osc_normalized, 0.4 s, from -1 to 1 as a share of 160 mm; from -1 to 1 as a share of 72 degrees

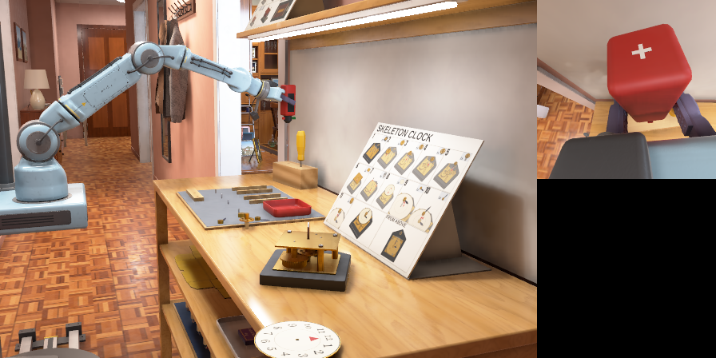R 878 95 293, 91 14 -40, 16 -99 0, 42. Base. Camera 168 -1758 387, 32 93 -19, 94 -33 0

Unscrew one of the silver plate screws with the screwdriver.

[-0.349, -0.540, 0.073, -0.001, -0.006, -0.135, 0.11, 0.000, 0.000, 0.000]
